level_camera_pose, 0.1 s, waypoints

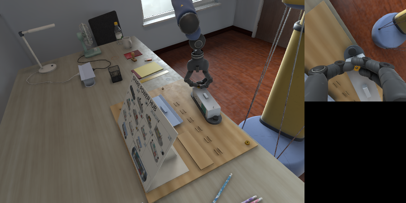R 181 627 823, 5 100 -3, 97 -5 -22, 0, tips 0 -13 159, 15 -1 156, -15 20 161. Camera 707, -9 65 76, 99 13 0
R545657456505600497597495478000t500500500i500500500m500500500

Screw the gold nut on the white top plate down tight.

R546657455502600495567495426000t500515490i500495497m500481490
